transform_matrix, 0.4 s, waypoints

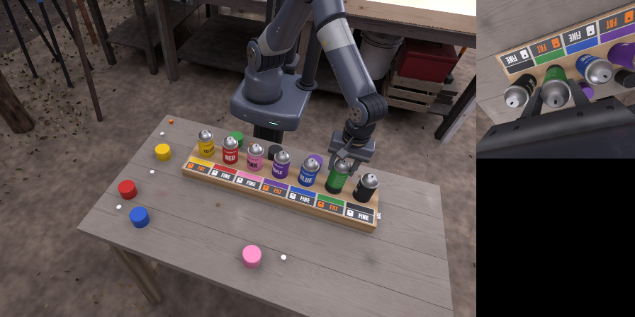R 380 352 138, 0 -1 -100, 1 -100 1, 51. Base. Camera 1019 262 820, -62 -23 -75, -37 93 2
matrix: 1.000 0.006 -0.001 0.380 0.006 -1.000 -0.006 0.352 -0.001 0.006 -1.000 0.138; gripper: 0.051
base: 0.000 0.000 0.000

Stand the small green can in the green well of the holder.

matrix: 1.000 0.006 -0.001 0.380 0.006 -1.000 -0.002 0.352 -0.001 0.002 -1.000 0.112; gripper: 0.042
